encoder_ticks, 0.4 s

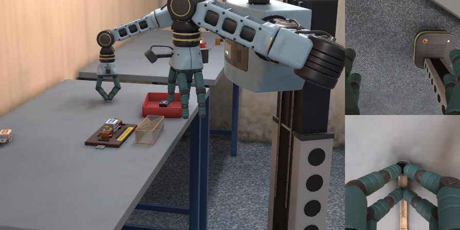R joints 89 80 -111 67 104 -70 -12, 415 -587 872, 1 8 -100, 100 -9 1, 2, tips 18 -9 129, 19 9 130, -19 6 130, -19 -6 130. L joints 94 86 -71 121 -78 109 -53, 363 358 1106, 0 0 -100, 0 -100 0, 112, tips 19 66 131, 19 -66 131, -19 -66 131, -19 66 131. Torso joints 720. Base. Camera 686 1547 1466, -23 -93 -30, -97 24 0
3058,2962,782,2806,3232,1254,1915,2,18,-9,129,19,9,130,-19,6,130,-19,-6,130,3119,3025,1237,3420,1164,3293,1444,112,19,66,131,19,-66,131,-19,-66,131,-19,66,131,720,0,0,2048

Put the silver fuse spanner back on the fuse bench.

3052,2957,781,2800,3234,1258,1911,0,18,16,114,19,-28,101,-19,-29,100,-19,31,99,3119,3023,1237,3419,1164,3293,1444,112,19,66,131,19,-66,131,-19,-66,131,-19,66,131,720,0,0,2048
